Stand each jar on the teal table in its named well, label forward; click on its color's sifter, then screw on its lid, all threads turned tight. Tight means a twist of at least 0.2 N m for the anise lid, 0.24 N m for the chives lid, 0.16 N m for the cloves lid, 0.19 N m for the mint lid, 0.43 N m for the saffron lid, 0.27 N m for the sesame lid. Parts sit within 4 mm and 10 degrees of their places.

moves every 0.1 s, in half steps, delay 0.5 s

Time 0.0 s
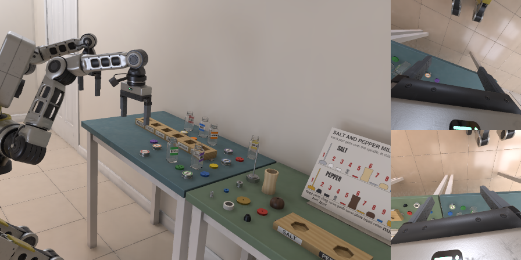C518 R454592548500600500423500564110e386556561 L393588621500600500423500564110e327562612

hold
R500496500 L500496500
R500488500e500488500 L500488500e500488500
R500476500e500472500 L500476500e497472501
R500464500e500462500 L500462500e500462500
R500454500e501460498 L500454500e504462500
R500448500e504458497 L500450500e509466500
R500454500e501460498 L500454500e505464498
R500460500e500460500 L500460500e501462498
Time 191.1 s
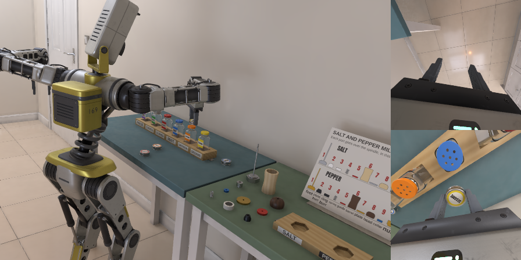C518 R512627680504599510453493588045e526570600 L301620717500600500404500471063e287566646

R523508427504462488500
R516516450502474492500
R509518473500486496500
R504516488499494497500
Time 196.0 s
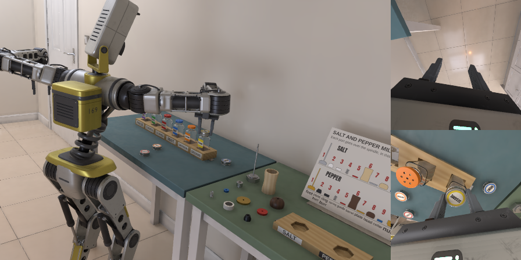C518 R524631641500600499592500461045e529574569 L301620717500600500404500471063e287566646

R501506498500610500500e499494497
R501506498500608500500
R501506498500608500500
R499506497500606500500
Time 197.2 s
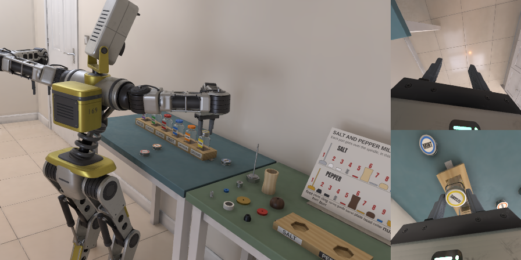C518 R524632641500600500410500456057e529573569 L301620717500600500404500471063e287566646

R499500502500436500500e500494500
R499500502500422500500
R502500501500416500500
R502500501500416500500
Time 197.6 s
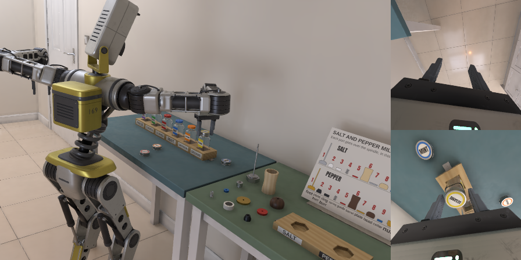C518 R524632640500600500411500455057e529573568 L301620717500600500404500471063e287566646

R500500500500416500500
R498500499500418500500
R500500500500430500500
R500500500500444500477e499492502
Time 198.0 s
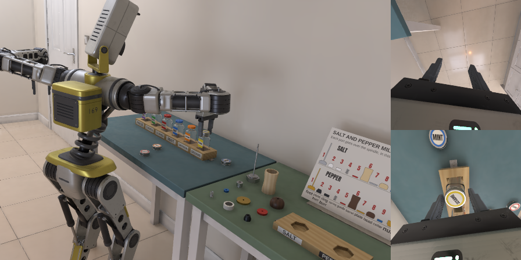C518 R524632641500600500445500416057e529573569 L301620717500600500404500471063e287566646

R500500500500468500500
R500500500
hold
R500500500500504500490
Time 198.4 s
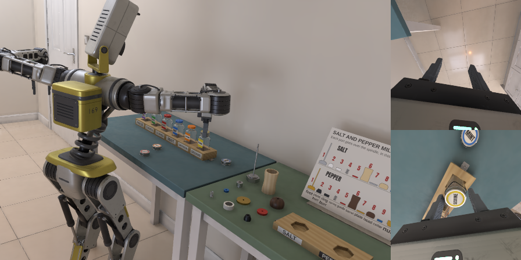C518 R524632641500600500505500400057e529574569 L301620717500600500404500471063e287566646

R500502500500528500490
R500502500500558500500
R500502500500582500500
R500504500500596500500
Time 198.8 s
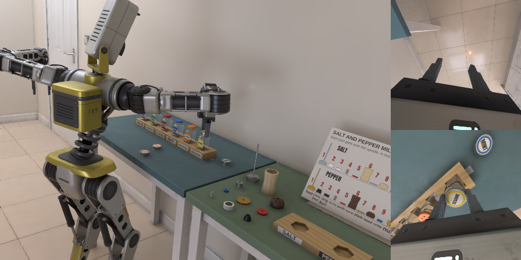C518 R524632641500600500524500403045e529573569 L301620717500600500404500471063e287566646

R500502500500602500500
R501502498500602500500
R501502498500590500500
R501502498500574500500e499492502
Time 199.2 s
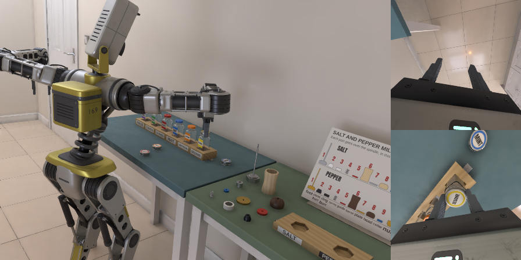C518 R524632641500600500494500400045e529573569 L301620717500600500404500471063e287566646

R501502498498552499500
R498502499498532499500
hold
R499502497500508500500
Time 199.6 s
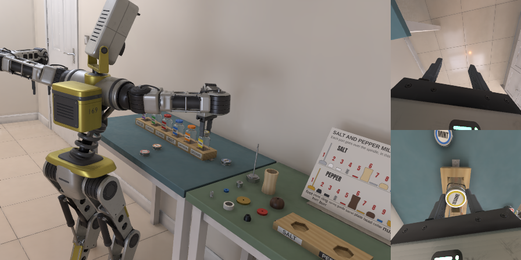C518 R524632641499600500428500430045e529574569 L301620717500600500404500471063e287566646

hold
hold
R499502497500486500500
R499502497500472500518
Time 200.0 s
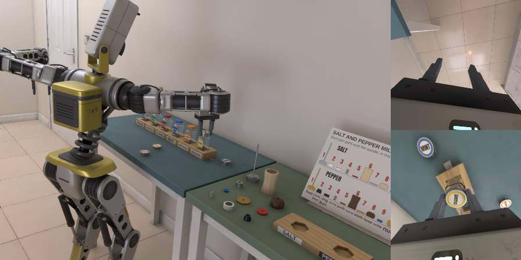C518 R524632641500600500410500456045e529572569 L301620717500600500404500471063e287566646

R501502498499478502500
hold
R499498502500498500500
R499496502
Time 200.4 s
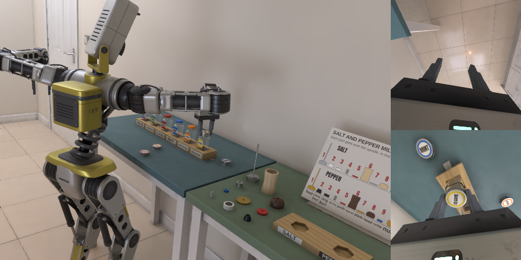C518 R524632641500600500412500453045e529573569 L301620717500600500404500471063e287566646

R500486500
R503474499500498500500
R506456496500490500500
R513448491500480500500
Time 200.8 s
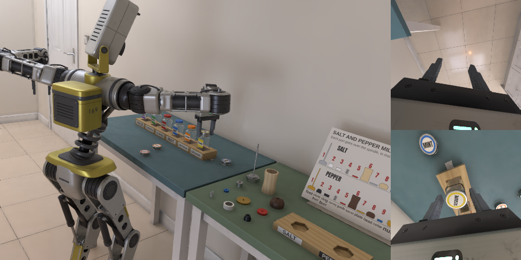C518 R524632641499600500417500445063e529573569 L301620717500600500404500471063e287566646

R525470481500464500500
R539504472500446500507
R551532465500430500500
R558548460500416500500
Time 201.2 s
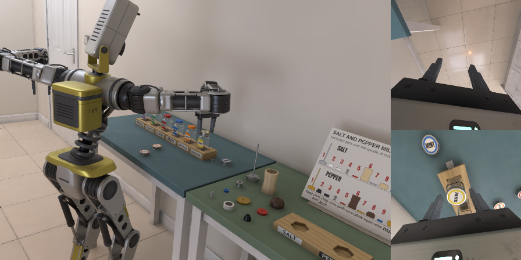C518 R525626640500600500419500442063e529572568 L301620717500600500404500471063e287566646

R562558457500410500500
R562562457501410498500
R554558460501420498500
R544550466501434498500
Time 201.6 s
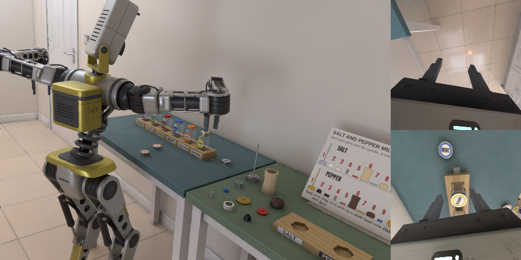C518 R533625635500600500447500415063e528573563 L301620717500600500404500471063e287566646

R531542478501454498500
R520536488498472499500
R509526496498486499500
R503516499500494500500
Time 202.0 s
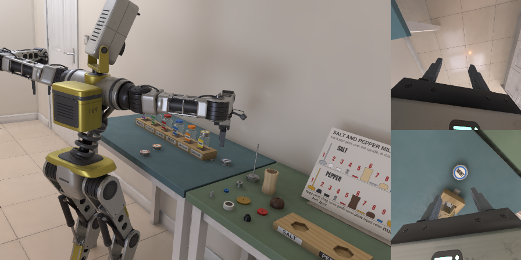C518 R546638625499600500510500400070e527577556 L301620717500600500404500471063e287566646

R501508498
R500506500
hold
hold
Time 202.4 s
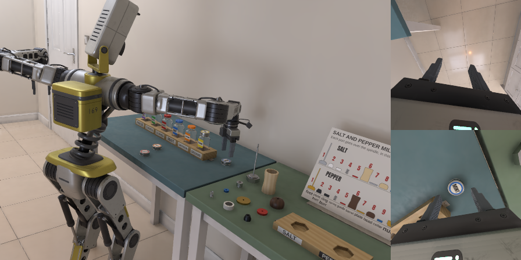C518 R551646622500600500534500406070e527579555 L301620717500600500404500471063e287566646

hold
R500510500
R500522500
R500532500e504498506
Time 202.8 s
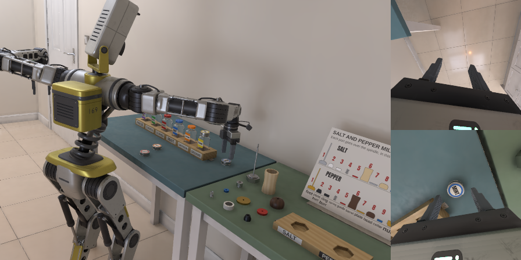C518 R551648622500600500535500406070e527579556 L301620717500600500404500471063e287566646

R500538500e504500506
R500534500e504504509
R500524500e502504505
R499512502e501500503
hold
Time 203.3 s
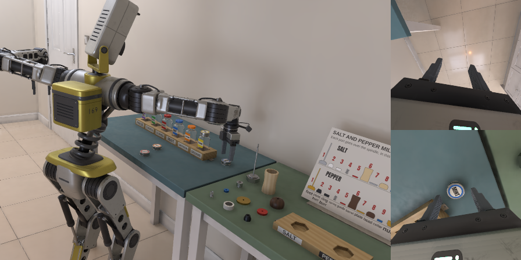C518 R551651622500600500535500406070e527579557 L301620717500600500404500471063e287566646

hold
R501500498500500500465
hold
hold
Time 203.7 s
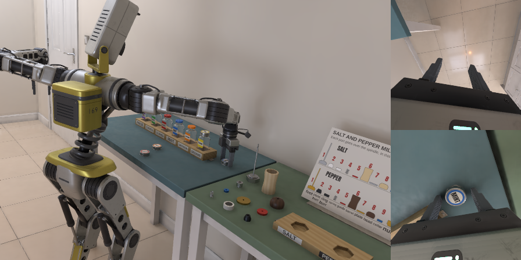C518 R551658622500600500535500406070e527580558 L301620717500600500404500471063e287566646

hold
hold
hold
hold
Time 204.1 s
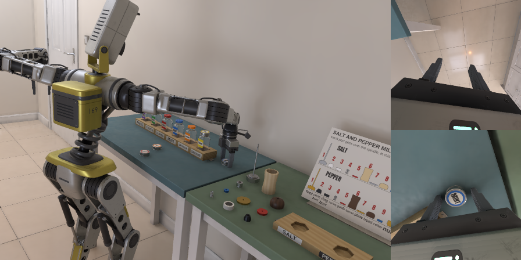C518 R551658622500600500535500406070e527580558 L301620717500600500404500471063e287566646

hold
hold
hold
R499486502
R498468504500496500500
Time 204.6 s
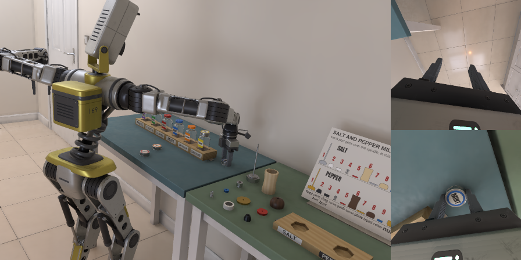C518 R551658622500600500535500406045e527580558 L301620717500600500404500471063e287566646

R491442509501488498500
R481418515499478497500
R471402526499464497500
R466396532499454497500
R466406532497456496500
R470424529497462496500
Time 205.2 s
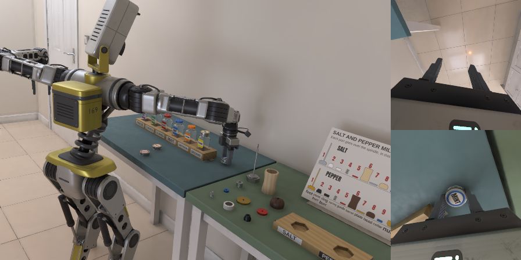C518 R551653622500600500537500407045e527579556 L301620717500600500404500471063e287566646

R476450526499466497500
R477472524499466497500e503480521
R466486532497454496500e504484527
R452492546496438494500e506486541
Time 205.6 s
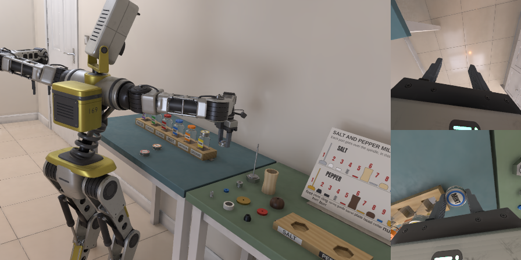C518 R544631628503600500562498421045e527575558 L301620717500600500404500471063e287566646

R440498557493422492500e506482559
R431498566493410492500
R427498569490406493500
R427498570488404492500
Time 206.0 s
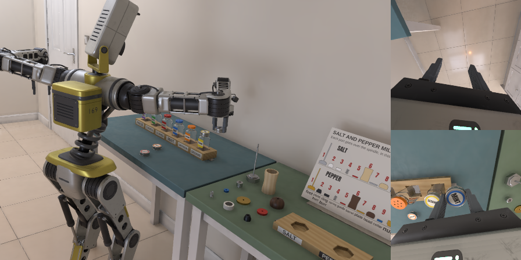C518 R538621634506600500581495442045e528572564 L301620717500600500404500471063e287566646

R427498570486404493500
R427498570484404492500e481480596
R427498570484404492500e473478594
R427498569481406493500
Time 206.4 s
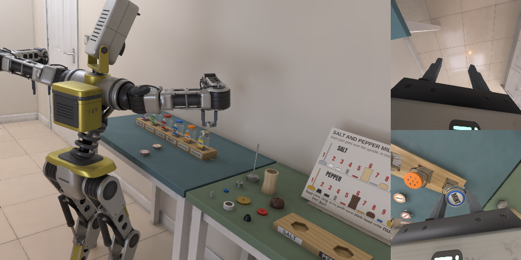C518 R524620647512599500599488501045e529568578 L301620717500600500404500471063e287566646

R433498562481414493500
R442500554483424494500
R457508541487442495500
R470514529493460496500
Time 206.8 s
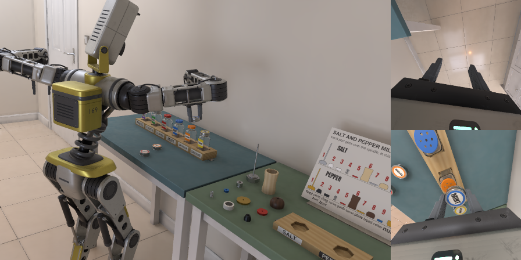C518 R508620663519598500571487569045e525564600 L301620717500600500404500471063e287566646

R485516517496478498500
R495514506498490499500
R497510501
R500506500
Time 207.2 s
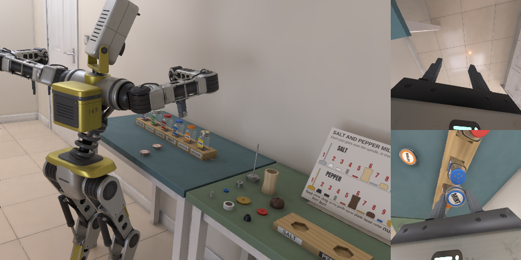C518 R494620676524597499516497599045e517563616 L301620717500600500404500471063e287566646

R500504500
hold
hold
hold
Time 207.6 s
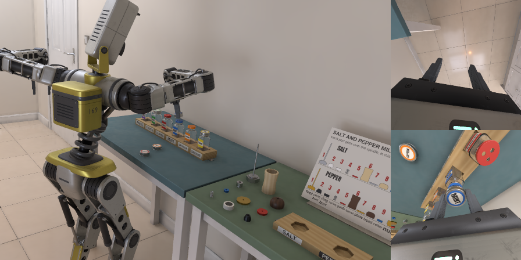C518 R491623679526597500501500600045e516564619 L301620717500600500404500471063e287566646

R498510499
R496518498
R498518499
R502510501
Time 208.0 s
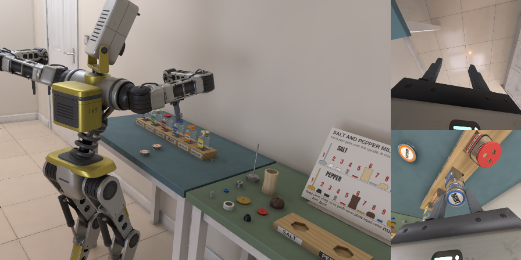C518 R490624679526597500501500600045e516564619 L301620717500600500404500471063e287566646

R509504500
R514502498499500502500
R512504499499500515500
R504504502500500527500
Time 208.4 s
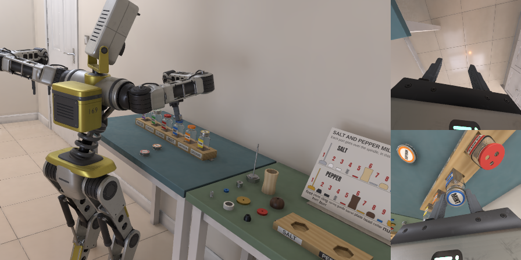C518 R490627679526597500501500600045e516565619 L301620717500600500404500471063e287566646

R500506500502500532500
R497506501502500532500
R497504501501500521500
R498504499
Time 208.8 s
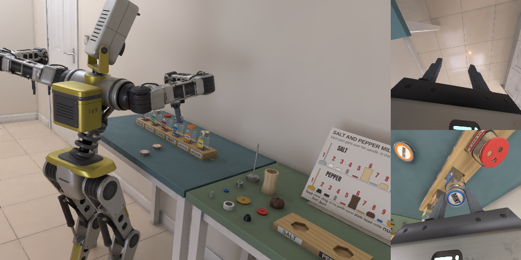C518 R492628679521598500501500600045e517567617 L301620717500600500404500471063e287566646

R497502501
hold
hold
hold
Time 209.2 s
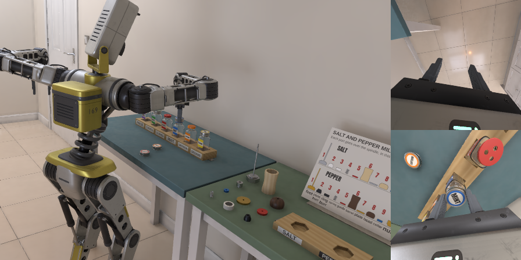C518 R492629679500600500501500600045e521571613 L301620717500600500404500471063e287566646

R500506500
R500512500500504500500
R500510500498528499500
R500504500500554500500e498494504
R500504500500578500500
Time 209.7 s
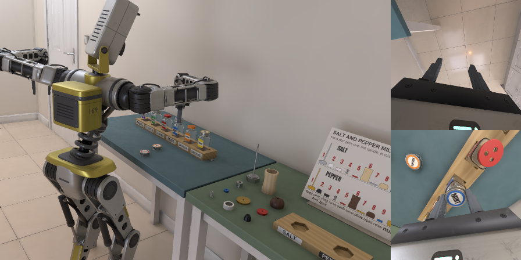C518 R492629679500600500501500600045e521571613 L301620717500600500404500471063e287566646

R500504500500592500500
R500504500500598500500
R502504501500600500500e499490497
R502504501500600500500
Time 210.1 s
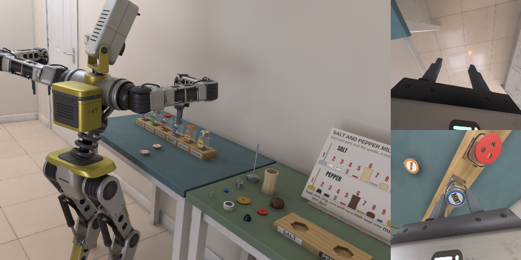C518 R492630679500600500522500598045e520571613 L301620717500600500404500471063e287566646

R502504501500600500500
R502504501500600500500
R502504501500602500500
R503504499500602500500
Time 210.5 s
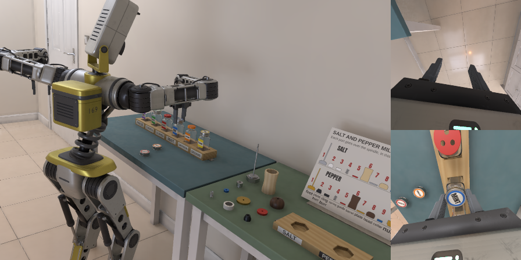C518 R492630679500600500581500558045e520569613 L301620717500600500404500471063e287566646

R503504499500600500500
R503504499500600500500
R503504499500600500500e498486499
R503504499500600500500
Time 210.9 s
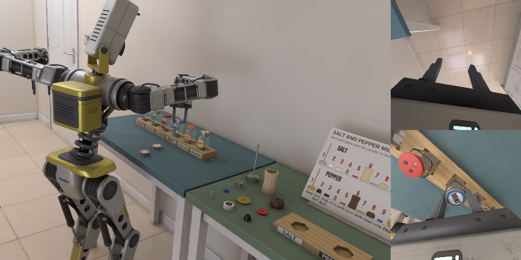C518 R492631679500600500599500486045e520569613 L301620717500600500404500471063e287566646

R501504498498600499500
R501504498498600499500
R501504498500600500500
R501504498500600500500
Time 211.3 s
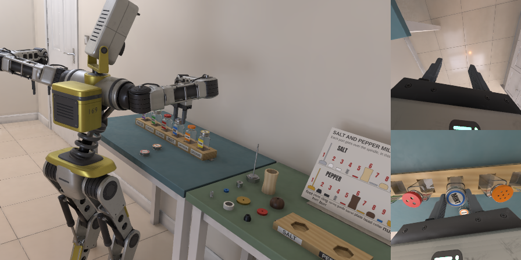C518 R492631679499600500562501421045e520567613 L301620717500600500404500471063e287566646

R501504498498598499500
R501504498498586499500
R502504496500568500512
R502504496500540500500
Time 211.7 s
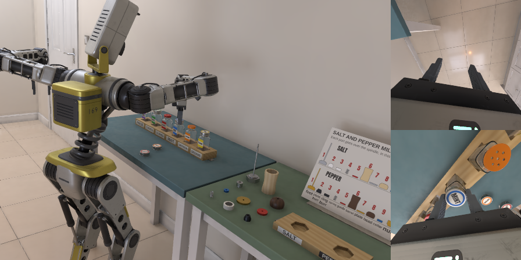C518 R492631679500600501490501400045e520566613 L301620717500600500404500471063e287566646

hold
hold
R499498502500494500500
R500498500500470500500
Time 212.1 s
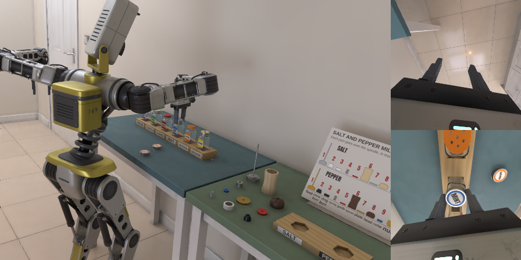C518 R492631679500600500433500426057e520565613 L301620717500600500404500471063e287566646

R500500500500442500500
R500500500500418500500e500500500
R500500500500402500500
R500500500500396500500
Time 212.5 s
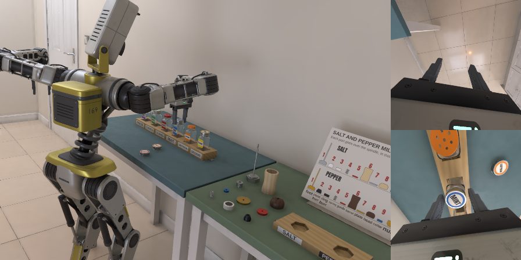C518 R492631679500600500429500429057e520565613 L301620717500600500404500471063e287566646

R500502500500396500500
R500500500500394500500
R500500500501394498500
R499500502501394498500
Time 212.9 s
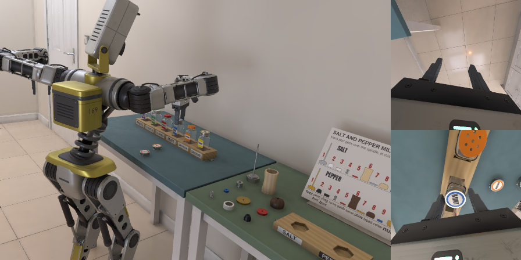C518 R492631679500600500480500402057e520566613 L301620717500600500404500471063e287566646

R500500500500394500500e499502502
R500500500500396500500
R500500500500396500500
R500502500500394500500
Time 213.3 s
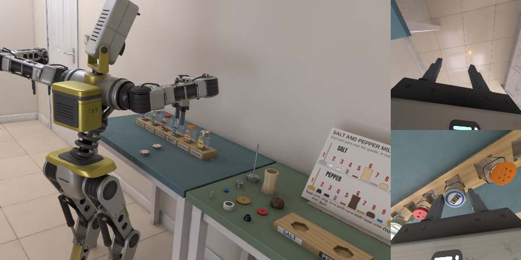C518 R492631679500600500557500418057e520568613 L301620717500600500404500471063e287566646

R499500502500396500500
R500500500500410500500
R500500500500430500478
R500500500500460500500e500498500
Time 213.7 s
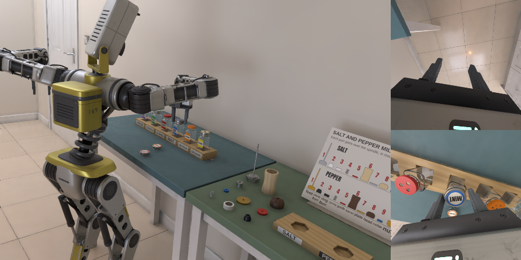C518 R492631679500600500599500484057e520569613 L301620717500600500404500471063e287566646

R500500500500486500500
hold
R500500500500506500490
R500502500500530500490
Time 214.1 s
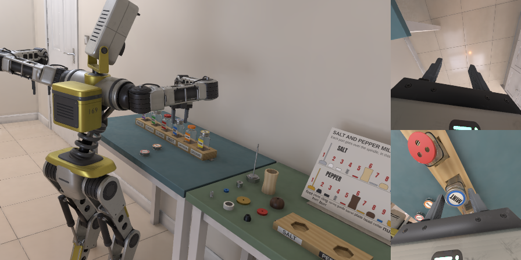C518 R492631679500600500587500550049e521571613 L301620717500600500404500471063e287566646

R500502500500556500500
R500502500500580500500
R500502500500596500500e499490497
R500502500500602500500
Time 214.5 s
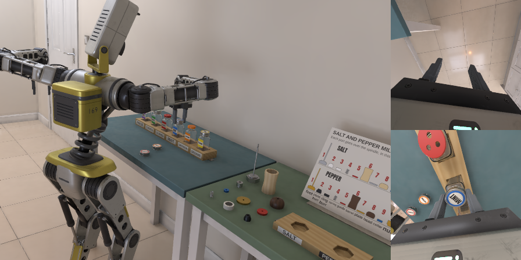C518 R492631679500600500584500554045e520570613 L301620717500600500404500471063e287566646

R500502500500602500500
R500502500500602500500
R500502500498604499500
R500502500498604499500
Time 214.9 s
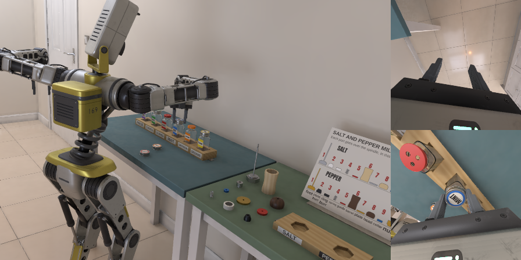C518 R492631679499600500600501500045e520569613 L301620717500600500404500471063e287566646

R501502498500604500500
R501502498498604499500e497486501
R501502498498602499500
R501502498500602500500
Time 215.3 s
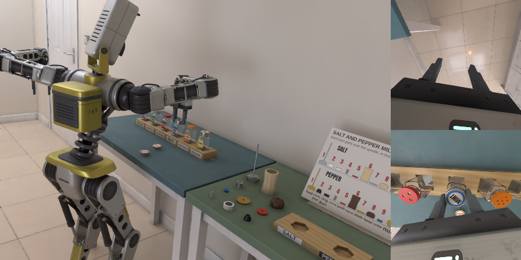C518 R492632679500600500571501429045e520568613 L301620717500600500404500471063e287567646

R501502498497602501500
R501502498497590501500
R501502498500572500500
R502502496499550502500
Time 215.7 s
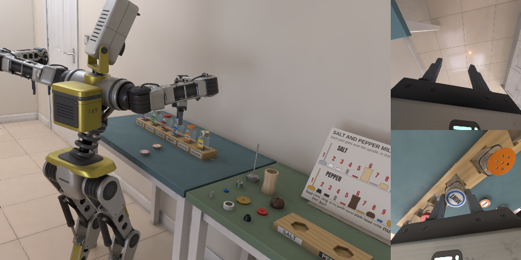C518 R492632679500600501500501400045e520566613 L301620717500600500404500471063e287566646

R501502498499532502500
hold
R501502498500508500500
hold
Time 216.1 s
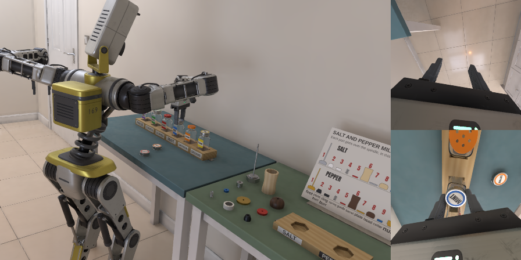C518 R492632679501600501439501420046e519565613 L301620717500600500404500471063e287566646

hold
R501500498500488500500
R501500498500474500518
R500500500498478499500
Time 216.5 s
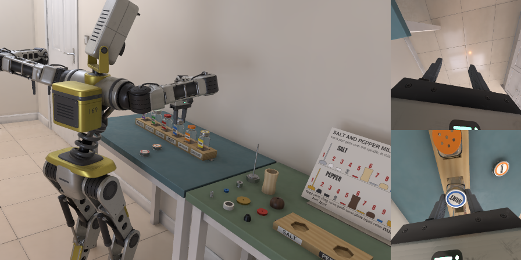C518 R492632679500600500430500428045e519565613 L301620717500600500404500471063e287566646

R500500500
R500500500500498500500
R500498500
R500486500
R496472498500496500500
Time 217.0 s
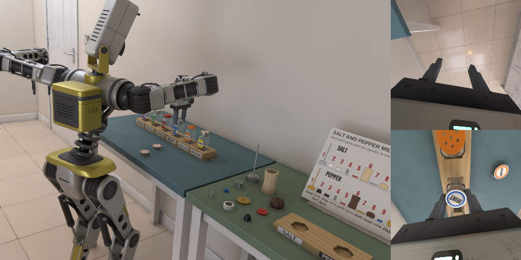C518 R492632679500600500439500421061e519566613 L301620717500600500404500471063e287566646

R490458488500482500500
R482450478500466500500
R468466461500444500500e506480479
R454494448500422500507e509492478
